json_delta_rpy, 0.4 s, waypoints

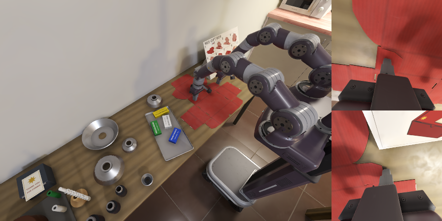R 545 -196 17, 11 -1 -99, -1 -100 1, 0. L 551 78 19, -1 1 -100, -1 -100 -1, 0. Base. Camera 128 723 844, 46 -40 -79, -66 -75 -1

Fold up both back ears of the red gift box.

{"right": {"position": {"x": -0.9, "y": 14.1, "z": 30.0}, "rotation": {"roll": 0.6, "pitch": -11.8, "yaw": 0.0}}, "left": {"position": {"x": -0.4, "y": -0.6, "z": -7.9}, "rotation": {"roll": -0.3, "pitch": 0.0, "yaw": 0.3}}}
